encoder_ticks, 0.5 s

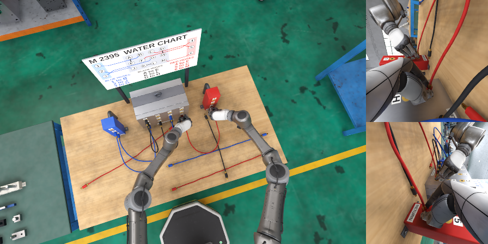R joints 59 53 -84 49 -8 34 23, 840 -353 60, 75 0 -67, 0 100 0, 1, tips 17 40 133, 17 65 135, 7 48 67, -11 47 60. L joints 80 9 -107 45 19 -3 26, 841 -156 61, 75 -1 -66, 1 100 0, 1, tips 17 -39 134, 17 -64 135, 7 -49 67, -11 -47 59. Torso joints 733. Base. Camera 509 -48 1350, 23 -8 -97, -30 -95 1
2721,2653,1090,2604,1962,2440,2307,1,17,40,133,17,65,135,7,48,67,-11,47,60,2956,2150,834,2559,2267,2015,2342,1,17,-39,134,17,-64,135,7,-49,67,-11,-47,59,733,0,0,2048

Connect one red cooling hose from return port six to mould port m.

2727,2640,1081,2574,1967,2464,2308,3,17,38,132,17,68,135,7,48,67,-11,47,60,2957,2149,832,2556,2269,2017,2342,4,16,-37,134,17,-67,135,7,-49,67,-11,-47,59,733,0,0,2048
